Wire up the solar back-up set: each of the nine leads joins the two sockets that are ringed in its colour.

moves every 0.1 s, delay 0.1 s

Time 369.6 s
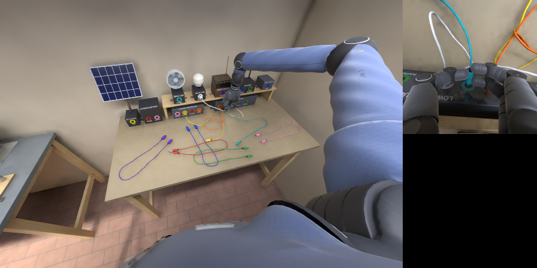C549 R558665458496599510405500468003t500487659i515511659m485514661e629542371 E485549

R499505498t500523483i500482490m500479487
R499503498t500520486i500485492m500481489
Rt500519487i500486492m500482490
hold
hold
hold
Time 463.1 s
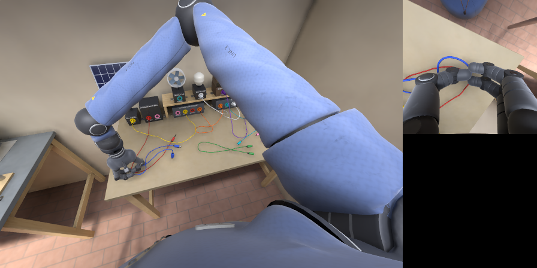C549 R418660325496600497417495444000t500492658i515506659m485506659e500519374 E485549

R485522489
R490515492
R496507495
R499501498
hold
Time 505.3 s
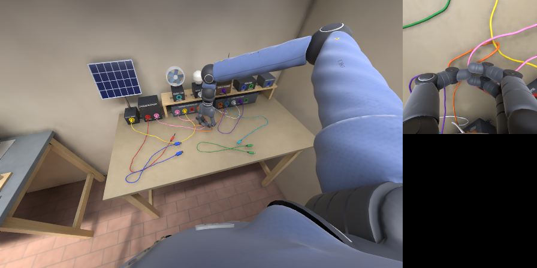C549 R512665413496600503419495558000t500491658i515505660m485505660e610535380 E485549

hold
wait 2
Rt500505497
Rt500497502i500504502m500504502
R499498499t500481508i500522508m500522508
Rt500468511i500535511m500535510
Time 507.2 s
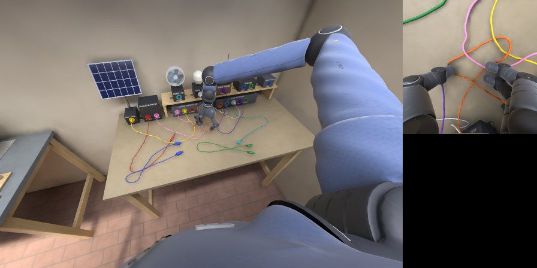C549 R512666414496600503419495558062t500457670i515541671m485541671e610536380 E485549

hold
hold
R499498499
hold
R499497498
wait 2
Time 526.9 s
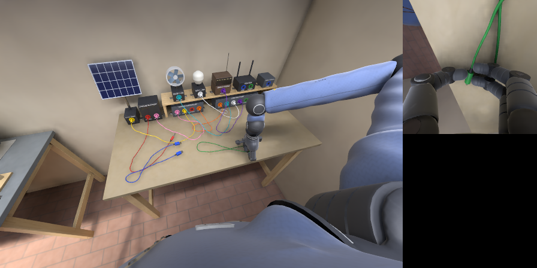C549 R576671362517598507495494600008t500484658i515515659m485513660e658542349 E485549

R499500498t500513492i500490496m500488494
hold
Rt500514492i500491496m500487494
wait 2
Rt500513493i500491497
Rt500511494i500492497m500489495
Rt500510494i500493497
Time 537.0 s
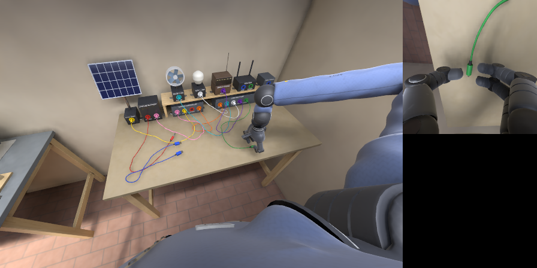C549 R582665372516598511471494596024t500476659i515523660m485522660e665540341 E485549

R499513499t500504497i500496498m500496498e500503501
R499510499t500501499i500499500m500499500e502503499
R499506499t500503498i500496499m500496499e501504499
R500504498t500509496i500492497m500492497
Rt500501500i500499501m500499500
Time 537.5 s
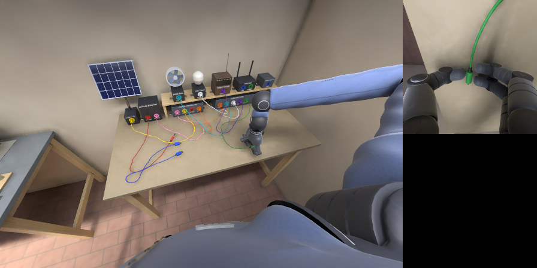C549 R582672372516598511473494596015t500480657i515518658m485518659e663542343 E485549

Rt500497502i500503503m500503502
Rt500494504i500506504m500505503
R499500499i500507505
Ri500507504m500501500
Rt500504502i500499503m500495500
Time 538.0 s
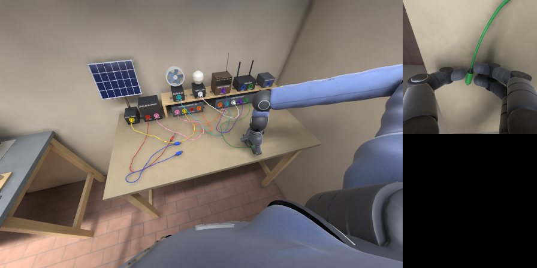C549 R582671372516598511473494596014t500481657i515516658m485519660e664542343 E485549

R499501499500500500500t500505501i500498502
Ri500497502m500495500
R500501498t500500501i500500501m500499499
Rt500502498i500499500m500497498
hold
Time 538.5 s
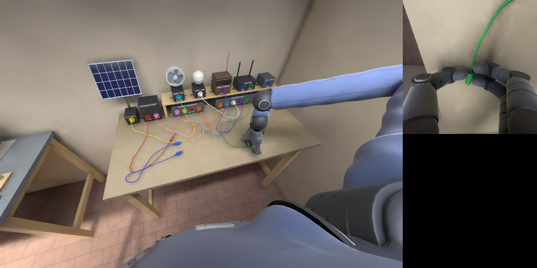C549 R582671373515598511473494596008t500485658i515515659m485515660e664542343 E485549

Rt500502499
hold
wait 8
R499500497
hold
hold
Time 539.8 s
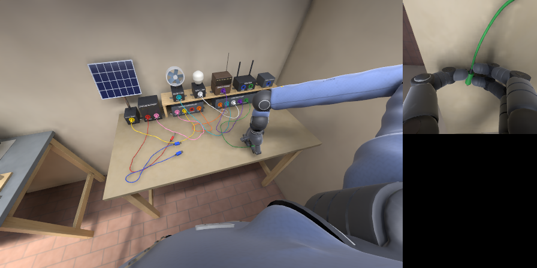C549 R582671372515598511473494596007t500485658i515515658m485514659e664542343 E485549

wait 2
R500494499
R500487500
R500477502i500498500
R501468504500498499500t500502499m500497499
R502459507500493499500t500503498i500497499e510486487
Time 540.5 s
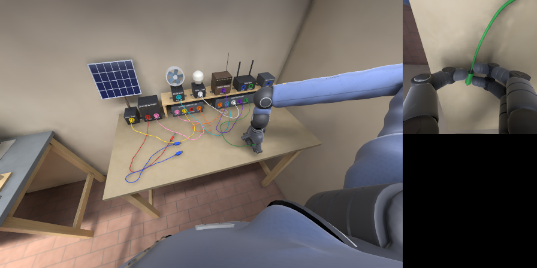C549 R582668372516598511473494596007t500485658i515515659m485514659e665541341 E485549

R503454510499487500500m500496499e511485483
R506451519499479500500t500504498i500497499e514489479
R509454528499474500500t500505498i500496499e515493478
R513464537499472500500m500495498e514496480
R516474544500470499500t500506497i500496498e511499484
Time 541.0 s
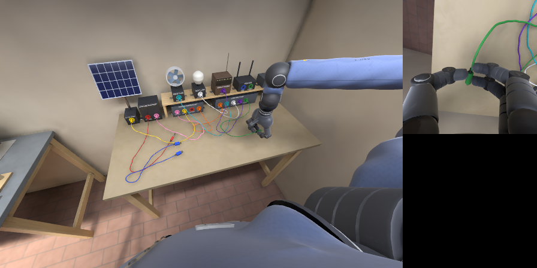C549 R585645380512598513450495586006t500485658i515514659m485514660e672534332 E485549

R516484546500469499500t500507496i500495498m500494497
R516490547500468499500m500493497
R517492548500467499500i500495498
R517493549500467500500t500508495i500494497m500492496
R517493550500467500500t500509495e495495506
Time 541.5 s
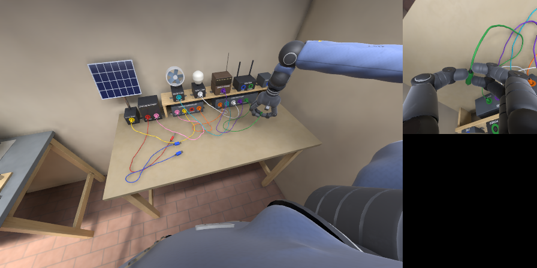C549 R594635408503599516408496538005t500486658i515513659m485514660e674534328 E485549

R518492553501467499500i500494497m500491496
R517492555501468499500
R514494556501471499500t500510494i500493496m500490495
R508496555501475499500e474490530
R500497551501481499500t500511493i500492496
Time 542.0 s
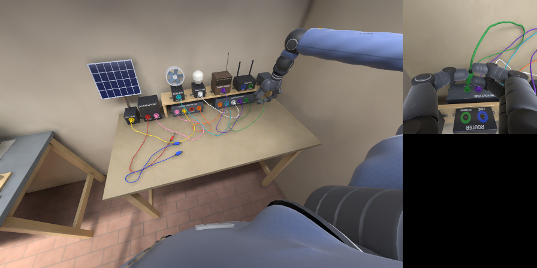C549 R604631438493599513402496480005t500486658i515512659m485513660e667530336 E485549

R493499545501488499500
R490500540t500512493i500492496m500489494
R489500534502499499500
R491500526t500513492i500491496m500488494
R493499517e482498515
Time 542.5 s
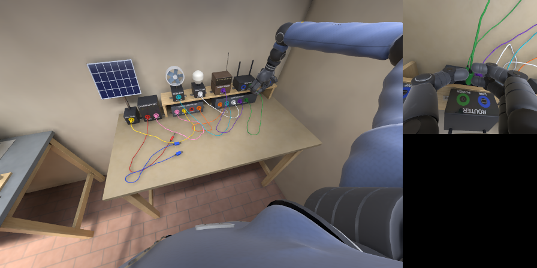C549 R602632462491599512408497460004t500486658i515512659m485513660e651526352 E485549

R496499507t500514491i500490495m500487493
Rm500486493
R500498498t500515491i500489494
Rt500516490
Rm500485492
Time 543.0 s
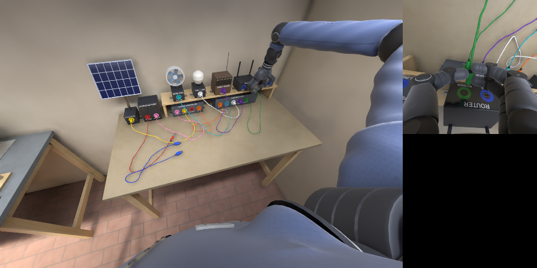C549 R600632467492599513408497460004t500486659i515511659m485513660e647525356 E485549

hold
Rt500517489i500488493m500484491
R499497501499502500500
R500496505498505500500
R498496508498505500500t500518488i500487493m500483491
R497497509
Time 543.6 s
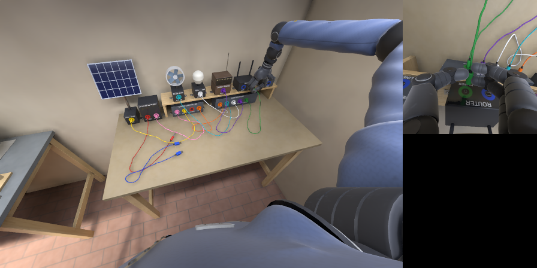C549 R600632468492599512407497464003t500487659i515511659m485513661e645525357 E485549

R496497507t500519487i500486492m500482490
R498497505
R498497504
R497497505
R496498505
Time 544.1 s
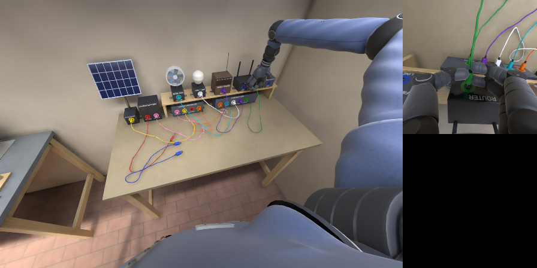C549 R600631472492599511406496466003t500487659i515511659m485513661e641525361 E485549

R497498506t500520486i500485491m500481489
R497498507t500522484i500484490m500480488
R496498508i500483490m500479488
R496498507
R497498505t500523483m500478487
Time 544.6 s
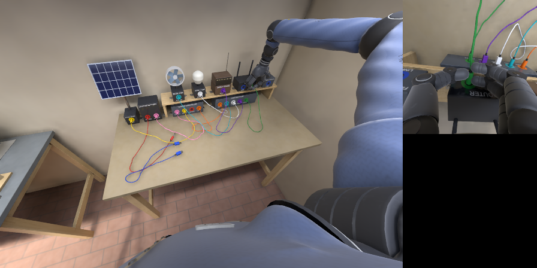C549 R599631476492599511406496466003t500487659i515511659m485514661e637525364 E485549

Ri500482489
hold
Rt500524482m500477486
R498498504t500519485i500485491m500481489
R498498503t500504494i500499497m500496495
R499498501t500487499i500514500m500511499
R499498500t500482501i500518501m500516500
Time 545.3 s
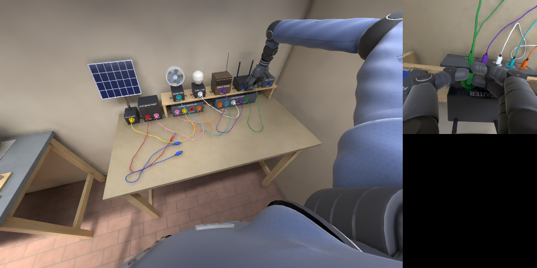C549 R599632476492599511406497466003t500487659i515511659m485514661e637525364 E485549

R500497498t500479502i500520501m500518500
R500497496t500489501i500511501m500510501
R500496495t500497500i500503500
hold
R500492495m500499500
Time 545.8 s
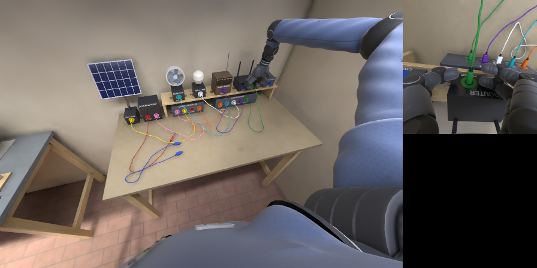C549 R599631475492599511406497466041t500467659i515531660m485531660e639525362 E485549

R501483491t500501500
R505478479
R509481465500501500500e526495479
R506489452499503500500e533499472
R496496444499505500500e534504470
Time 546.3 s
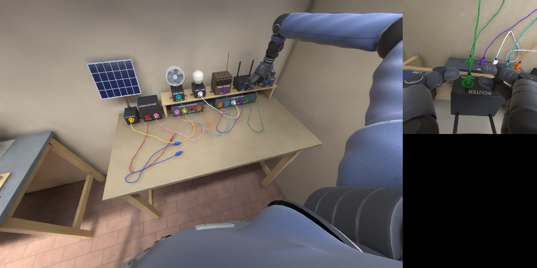C549 R602624466493599511406497466039t500469659i515530660m485530660e647522355 E485549

R481502444499507500500e528508475
R465505451499509501500e515508487
R452507457499510501500e504505497
R446508461500511501500e497504504
R446509463500511501500e492503509
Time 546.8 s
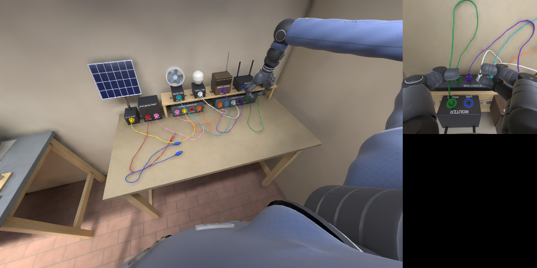C549 R591625442494599513402497478039t500469659i515530660m485530660e659524344 E485549

R446509462499512501500e488502513
R446509462499512501500e484500516
R447508463500513501500
R446508462500513501500
R447509463500513501500e473500523
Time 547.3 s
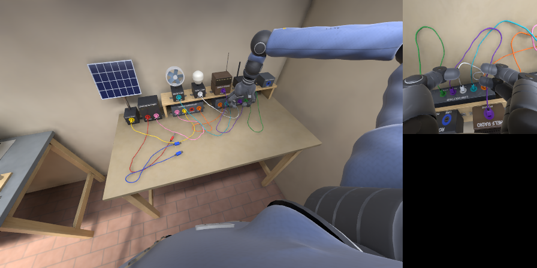C549 R560631420497599515400496504039t500469659i515530660m485530660e652524351 E485549

R445509463500513501500e464485525
R447508464500514501500e460481525
R447507463501514500500e456487527
R447508462500513500500e453495528
R447509463500513501500e448501528
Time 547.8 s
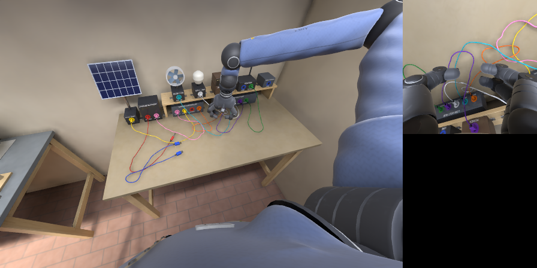C549 R532636400500599517404495529039t500469659i515530660m485530660e631517366 E485549

R446509463500513501500e445500527
R447508463500513501500e440502525
R447508463500512500500e436502523
R448508463501511500500e435505520
R448509463501510500500e432506516
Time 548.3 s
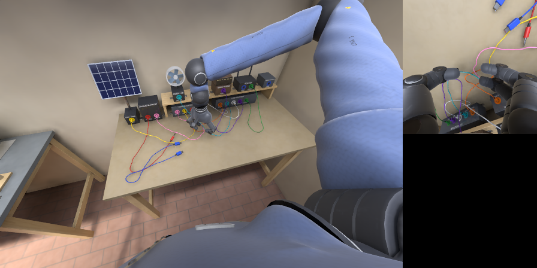C549 R506641383504598517413495550039t500469659i515530660m485530660e597516381 E485549

R449514464500510500500e432509513
R452519466500509500500e435516510
R459524471500507501500e440511504
R468527477500505501500e448503500
R478525484500503501500e465507500
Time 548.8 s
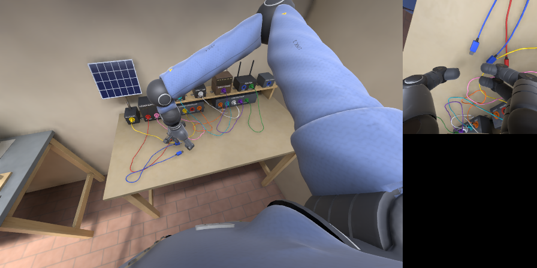C549 R478651363508598517425495566039t500469659i515530660m485530660e558520387 E485549

R485521489
R492514494
R497505497500500500500
R499500498
hold
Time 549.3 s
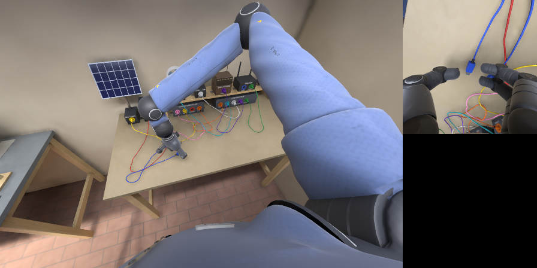C549 R471661358508598517427494568039t500469659i515530660m485530660e546524387 E485549

Rt500501500m500499500
R499502500t500505500i500495500m500495500
R498508501501501500500
R498513501m500495500
R498515500500501500500t500503500i500497500m500497500
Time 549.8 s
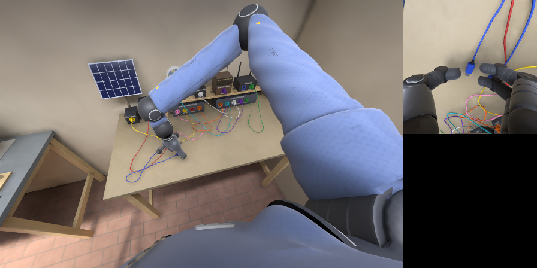C549 R470663358508598517427494568032t500472659i515527660m485527660e545525388 E485549

R499515499t500500499m500498499
R499513499t500507496i500493497m500493497
R499509499501500501500t500501499i500498500m500497499
R499505499t500507497i500494498m500493498
R499502499t500498502i500502502m500503502
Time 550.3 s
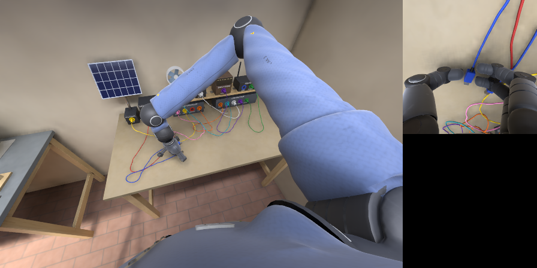C549 R470671358508598517428494569021t500477656i515521658m485520658e544532389 E485549

hold
Ri500504502
hold
R500500499t500501501i500502502m500499500
Rt500506501i500496501m500495500
hold
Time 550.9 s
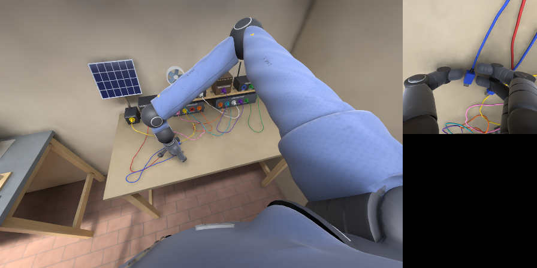C549 R470671358508598518428493569024t500476658i515522659m485523660e544533389 E485549

Rt500505500m500495500
Rt500503500i500496501m500495500
Rt500503500i500496501m500495500
Rt500498500i500496501m500500499
Ri500495500m500501499
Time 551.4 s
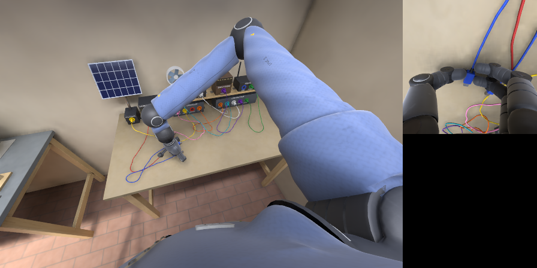C549 R470671359507598518428493569013t500482659i515518660m485517661e544532389 E485549

Rt500506496i500496498m500494497
Rt500516490i500489494m500486493
Rt500524484i500483490m500479489
Rt500525483i500482489m500478488
Ri500483490
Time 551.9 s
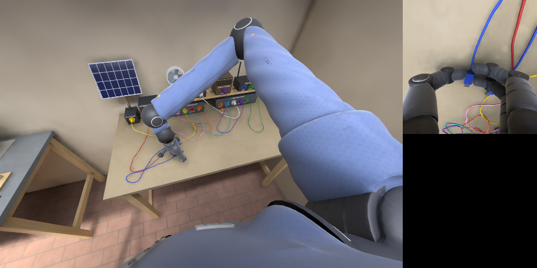C549 R470671358508598518428493569009t500482658i515512658m485516659e544533389 E485549

R499500499t500524484i500485491m500478489
Rt500523485i500485492m500479490
Rt500522485i500486492m500480490
Rt500521487i500487493m500481491
Rt500519488i500488494
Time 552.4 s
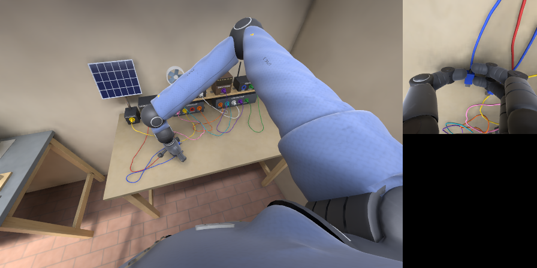C549 R470671358508598518428493569008t500483659i515512658m485516660e544533389 E485549

Rt500518488i500489494m500483492
Rt500518489
Rt500517490i500490495m500484493
Rt500516490
R500496500t500523484i500484491m500478489e503496500
R502489501t500526482i500482489m500477487e505490499
R505479502t500525482i500483490
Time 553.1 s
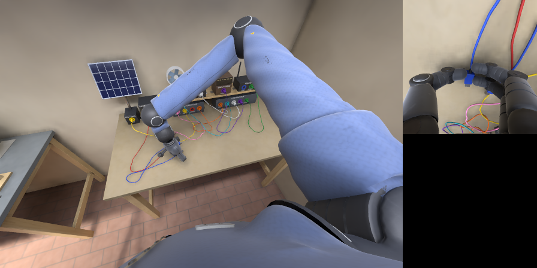C549 R470670359508598518428493569008t500483659i515511658m485516660e544532389 E485549

R508471504t500522485i500486492m500480489
R512462506500498499500t500520487i500488494m500481491
R515454509499495499500e532466495
R523451514499493499500t500522485i500486492m500479489e544462493
R531453520500491499500t500525482i500483490m500477487e555466491
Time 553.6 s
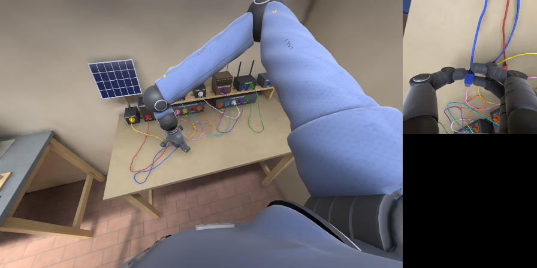C549 R477651363507598518424494565008t500483659i515511659m485516661e554518387 E485549

R540464525499489499500t500527480i500482489m500475486e564476489
R546475529499488499500e569487488
R550485532499488499500i500482489e571495486
R552492534500487498500
R552495533500486498500
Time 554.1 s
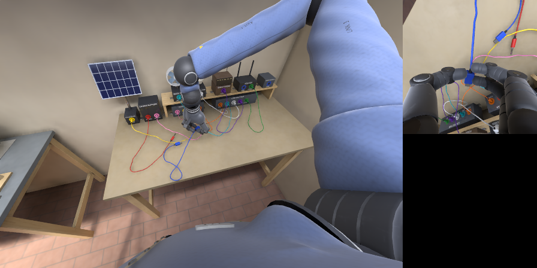C549 R501637379504598518412495547008t500483660i515511659m485516661e589506380 E485549

R552495534500485498500e567507479
R552495533500485499500e561508476
R553495533500485498500e560509474
R552495533501484498500e555510473
R552495533501484498500e551510472
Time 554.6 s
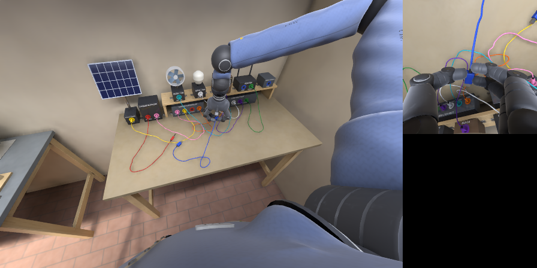C549 R529635398501598518402498521008t500483660i515511659m485516661e623509368 E485549

R552495533500485498500e548511472
R552495533500485498500e542511473
R553495533501485498500e537511474
R552495532501486498500e532511476
R552495533501486499500e527510478
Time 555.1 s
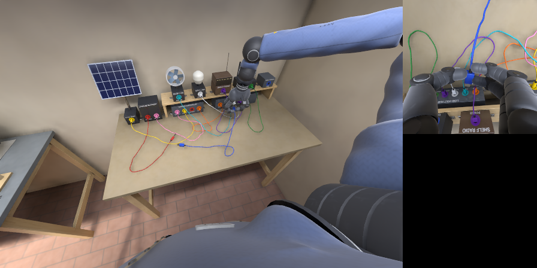C549 R555633414498598517400499494008t500483660i515511659m485516661e647514353 E485549

R552495533501487499500e524510480
R550495534501488498500e517509486
R548495536501489498500e513514491
R538496543501491499500e503516502
R523498549501493499500e488508515
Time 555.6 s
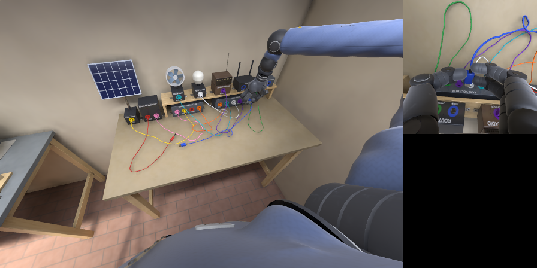C549 R583632434496598517404501470008t500483660i515511659m485516661e659520343 E485549

R506500549502495498500e475499525
R493500544e470498528
R488498535e472499525
R489498526
R493497515
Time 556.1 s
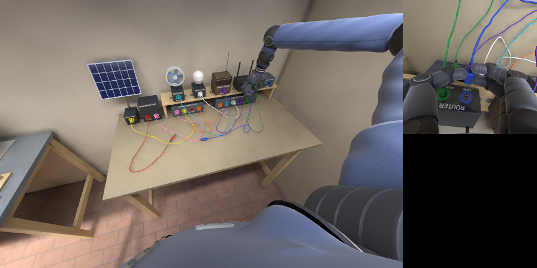C549 R588632460495598517407502463008t500483660i515511659m485516661e648520354 E485549

R496498505t500526481i500483490m500476486
Rt500523484i500485491m500479488
Rt500521486i500487493m500481490
hold
R499498499
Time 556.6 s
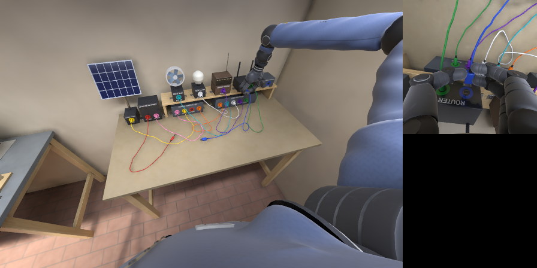C549 R586632463496598518407502463008t500483660i515511659m485516661e645520357 E485549

R499498500
R498497503500500501500
R497497506501500502500
R497497507
R497497507
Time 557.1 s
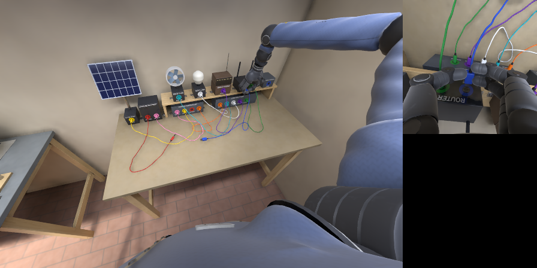C549 R586632465494598518407501463008t500483660i515511659m485516661e644520357 E485549

R497497507
R497498505
R498498504
R498498504
R498498505t500522485i500486492m500480489
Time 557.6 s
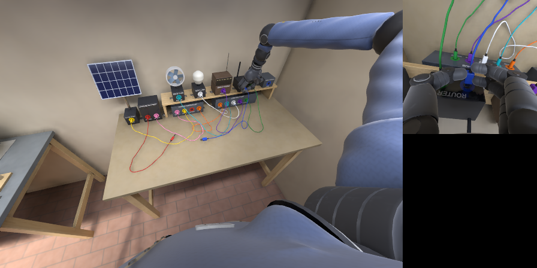C549 R585632469494598518407501463008t500483660i515511659m485516661e642521359 E485549

R497498506t500524483i500484491m500478488
R497499507500500500500t500526481i500482489m500476486
R497498507t500527479m500475485
R496498509t500527480
R496498510
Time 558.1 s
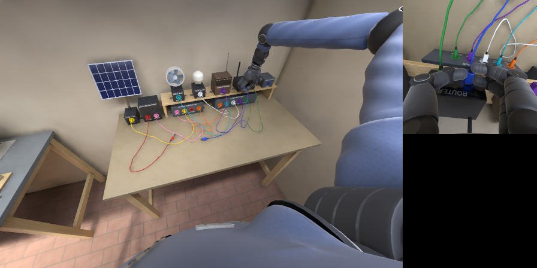C549 R584632472494598518407501463008t500484660i515511658m485516661e639521362 E485549

hold
hold
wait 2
R498499505t500526481i500483490m500476486
R498499503t500515488i500492495m500486492
R499499502t500498497i500508500m500502497
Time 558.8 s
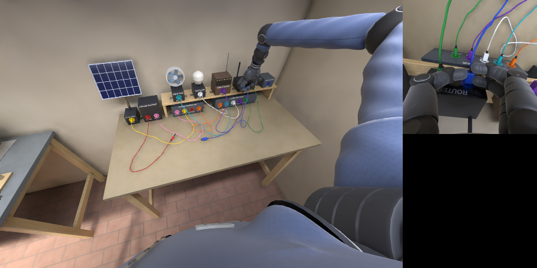C549 R584632473494598518407501463008t500483660i515511658m485516661e638521363 E485549

R499498500t500488499i500516502m500512499
R499498499t500486500i500518503m500513500e498499501
R499497497t500486501m500512501
Rt500489503i500505501m500505501
R501497496t500492502m500501500
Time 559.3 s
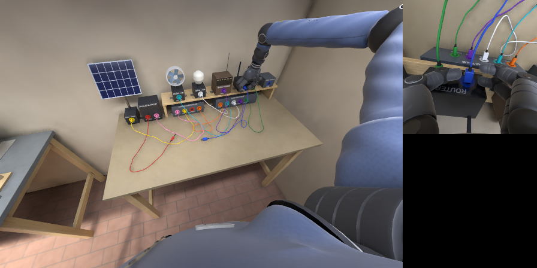C549 R584632472494598519407501463035t500471658i515529660m485529660e639520361 E485549

R502490493m500499500
R504482488t500497500
R506480476500499500500t500503500m500499500
R508484463500497500500t500505499
R504491452499492501500e530500474
